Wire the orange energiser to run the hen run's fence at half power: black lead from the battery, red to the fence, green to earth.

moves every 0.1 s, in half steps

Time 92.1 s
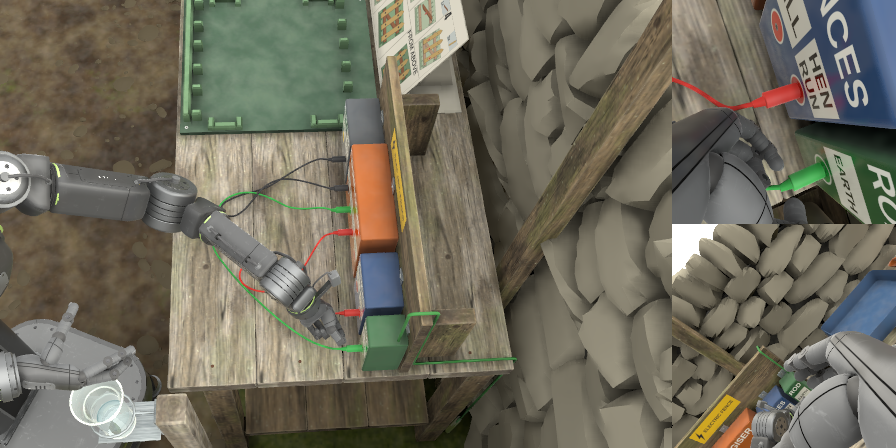C563 R435748330553514584581523445081t513490603i518589604m503590605r489590602l476588586e376762239 L524838359560542432495417445015t514480591i514442591m505464562r491466556l482467550e439812417

L398418508478514454500e440534613
L403432483475508447500e430556571
L416446466474500445500e425574525
L437462466476494451500e426588485
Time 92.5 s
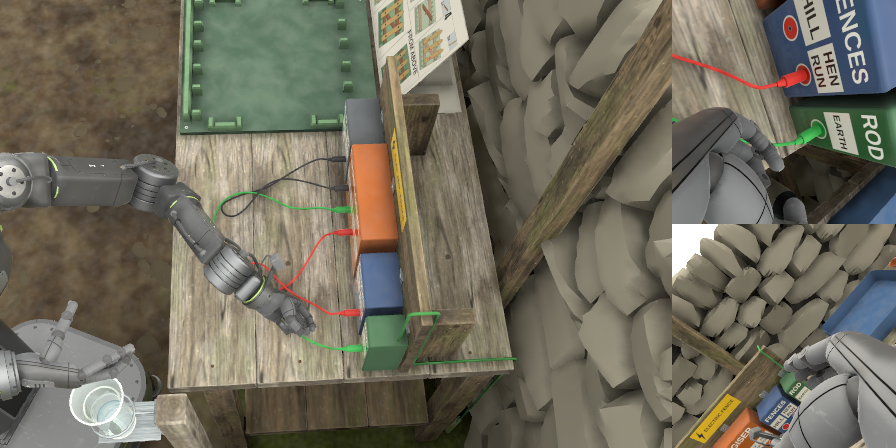C563 R435748330553514584581523445081t513490603i518589604m503590605r489590602l476588586e376762239 L508826356566513426467416457015t514480591i514442591m505464562r491466556l482467550e427821432

L457476474480490458500e430586463
L475488486485488469500e441570458
L485494493491490477500e458548464
hold
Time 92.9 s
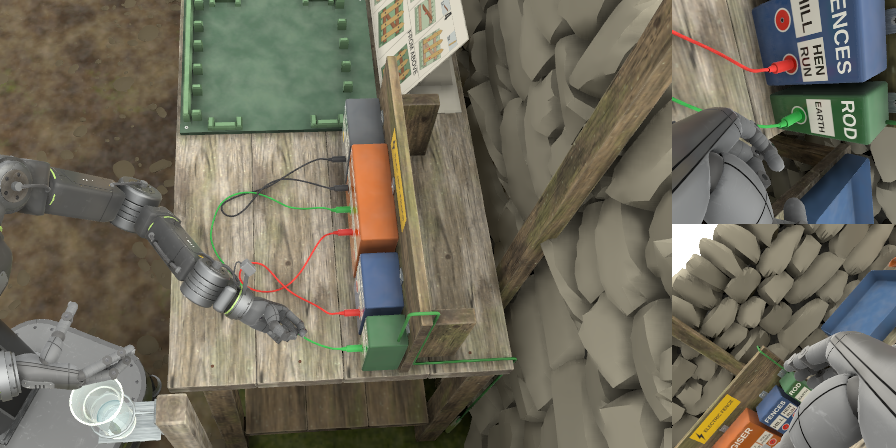C563 R435748330553514584580523445081t513490603i518589604m503590605r489590602l476588586e376762239 L504823353570496429456419461015t514480591i514442591m505464562r491466556l482467550e417833426

hold
hold
hold
hold
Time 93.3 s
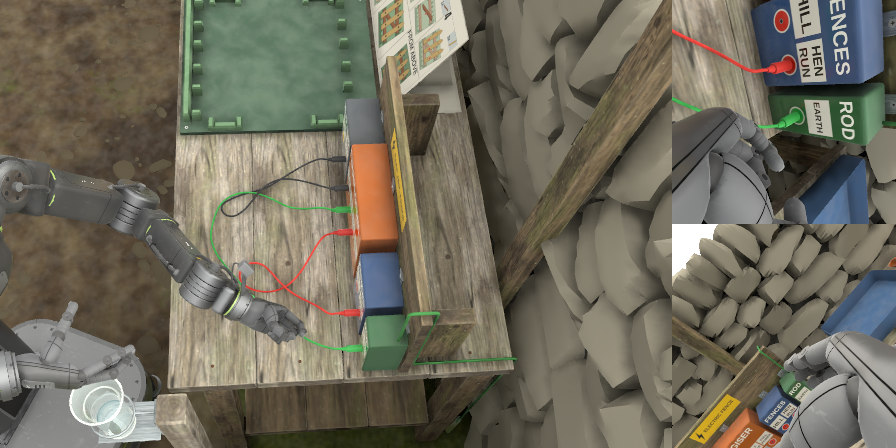C563 R435748330553514584580523445081t513490603i518589604m503590605r489590602l476588586e376762239 L504823353571494430454420461015t514480591i514442591m505464562r491466556l482467550e416834425

hold
hold
hold
hold
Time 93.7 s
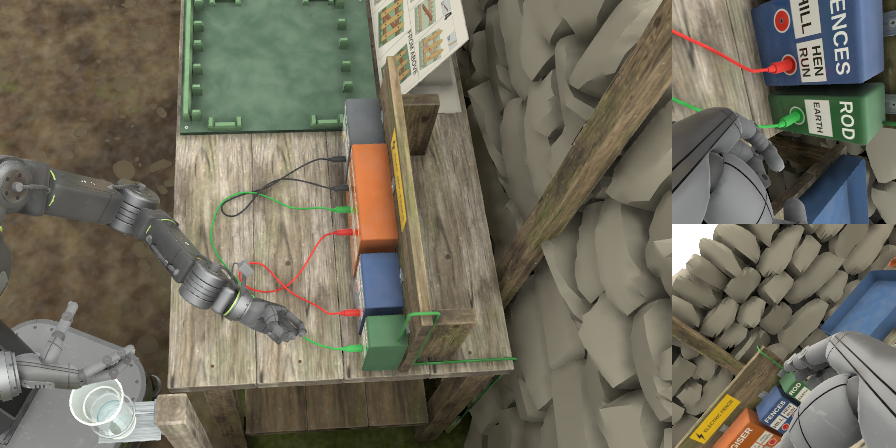C563 R435748330553514584580523445081t513490603i518589604m503590605r489590602l476588586e376762239 L504823353571494430454420461015t514480591i514442591m505464562r491466556l482467550e416834425

done
